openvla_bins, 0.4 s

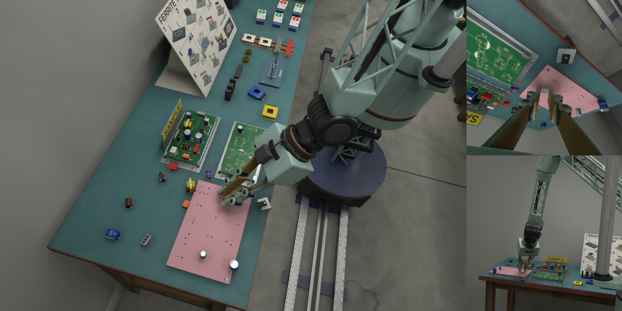R -13 107 801, -63 54 56, 24 82 -51, 23. Base. Camera 772, 7 -55 -84

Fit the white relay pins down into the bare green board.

128 125 124 128 126 129 68 128 128 128
